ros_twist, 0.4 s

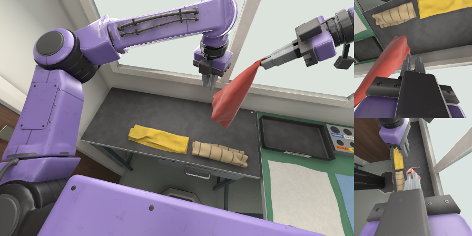R 509 -160 1214, 6 67 -74, 100 -1 7, 2. L 492 -17 1120, 6 -10 -99, 43 90 -6, 14. Base. Head 12 58. Camera 118 14 1477, 52 11 -85, 21 -98 0

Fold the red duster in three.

right_twist: {linear: {x: 0.000, y: 0.000, z: 0.000}, angular: {x: 0.00, y: 0.00, z: 0.00}}
right_gripper: {position: 0.000}
left_twist: {linear: {x: 0.004, y: 0.040, z: 0.029}, angular: {x: 0.04, y: 0.15, z: 0.47}}
left_gripper: {position: 0.020}
cmd_vel: {linear: {x: 0.000, y: 0.000}, angular: {z: 0.000}}
head: {pan: 0.00, tilt: 0.00}
